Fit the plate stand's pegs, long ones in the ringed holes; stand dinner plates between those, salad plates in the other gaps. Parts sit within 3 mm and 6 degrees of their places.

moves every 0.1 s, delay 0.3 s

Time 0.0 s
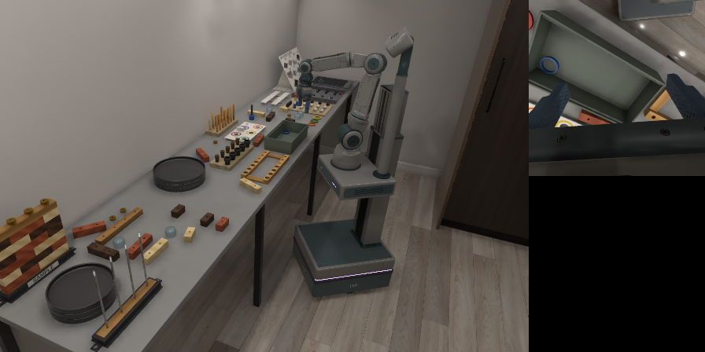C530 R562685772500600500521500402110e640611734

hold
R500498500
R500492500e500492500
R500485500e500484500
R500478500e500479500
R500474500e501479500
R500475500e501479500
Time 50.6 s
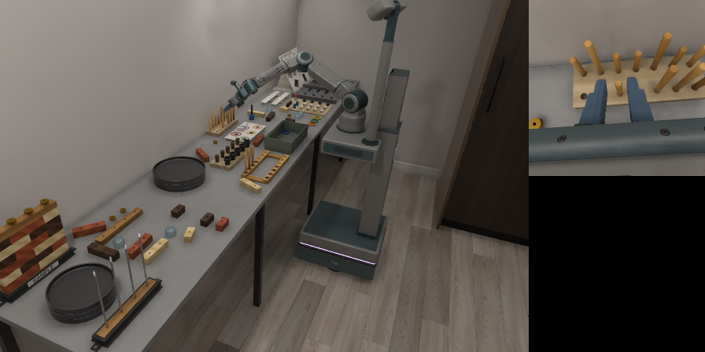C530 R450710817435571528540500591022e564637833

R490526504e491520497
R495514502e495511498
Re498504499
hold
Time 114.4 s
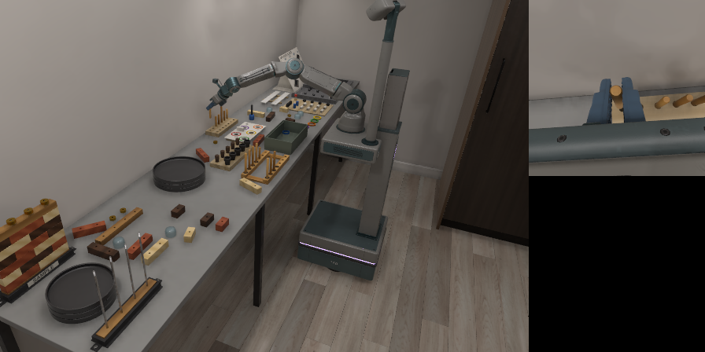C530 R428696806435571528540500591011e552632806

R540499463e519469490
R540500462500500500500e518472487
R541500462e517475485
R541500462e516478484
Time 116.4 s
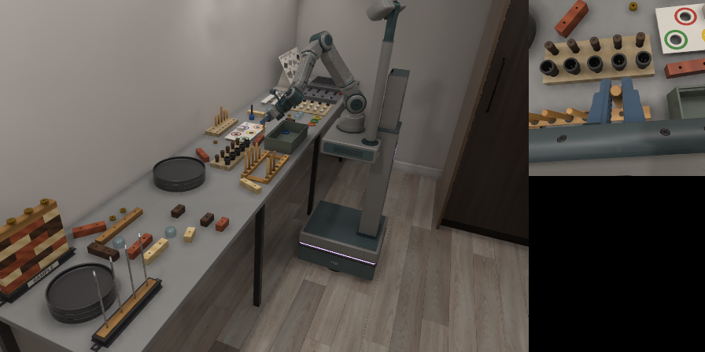C530 R509689725435571528540501591011e579596771

R525535476
R516545485
R507547494
R502542498e479526485
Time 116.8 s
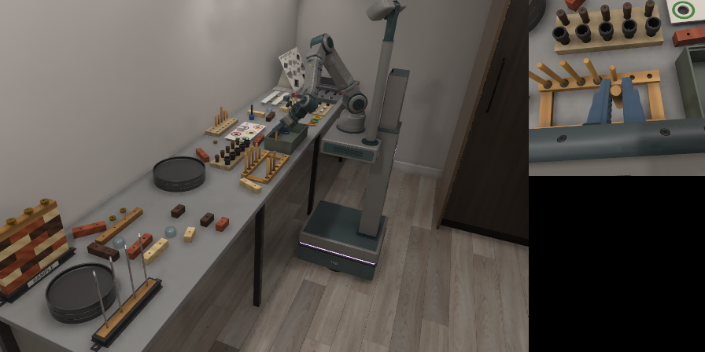C530 R524695710435571528541500591011e575600759

R500533500e482523489
R500526500
R500514500
R500505500
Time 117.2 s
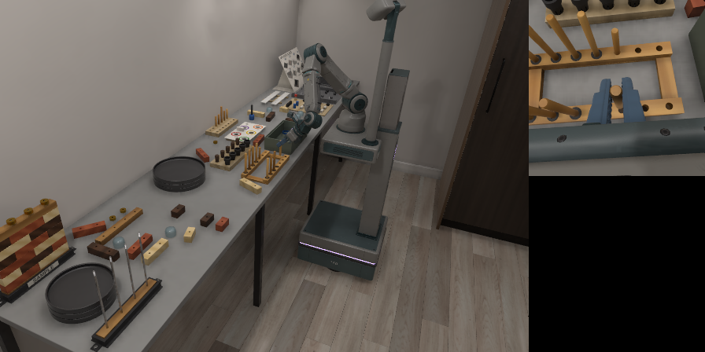C530 R527714707435571529541500591011e567611752

hold
hold
hold
R501501501
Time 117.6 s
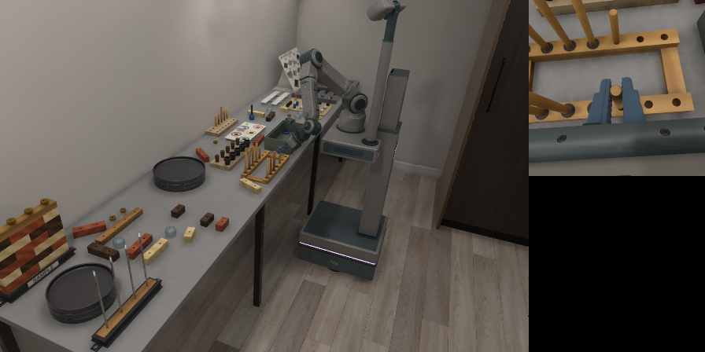C530 R527719707435571528540500591011e565613751

R502504502
R501505501
R500506501
R500506500
R501506500
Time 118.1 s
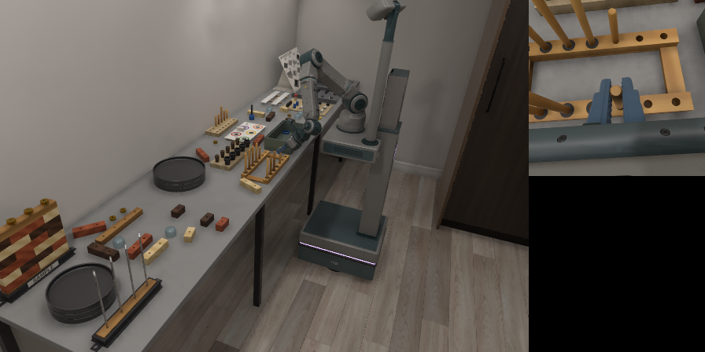C530 R527720708435571528541500591011e565614751

R501506500
R500506500
R500505500
R500505500
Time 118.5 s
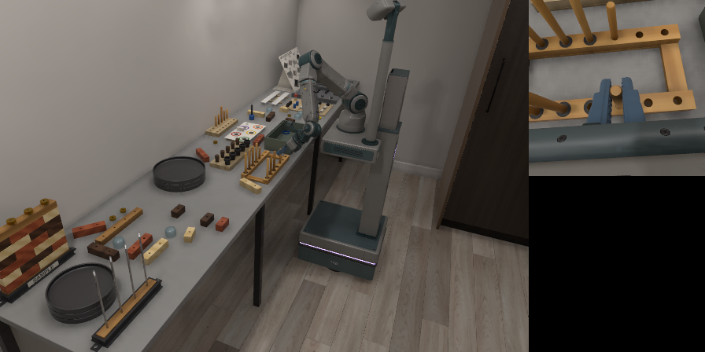C530 R527723708435571528541500591011e564616749

R500506501
R500506501
R500505500
R500500500
